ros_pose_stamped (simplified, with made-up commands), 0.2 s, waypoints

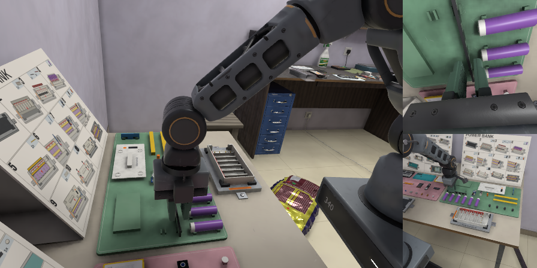R 541 11 840, 0 0 -100, -99 -15 0, 16. Base. Camera 555 385 1192, -10 -89 -44, -99 7 9
pose: {position: {x: 0.5414, y: 0.0112, z: 0.8397}, orientation: {x: 0.760, y: -0.650, z: 0.000, w: 0.001}}
gripper: {position: 0.0156}
base: {forward: 0.0000, left: 0.0000, turn_left: 0.000}

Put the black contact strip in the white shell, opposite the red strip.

pose: {position: {x: 0.5415, y: 0.0113, z: 0.8341}, orientation: {x: 0.760, y: -0.650, z: -0.004, w: 0.003}}
base: {forward: 0.0001, left: 0.0000, turn_left: 0.000}
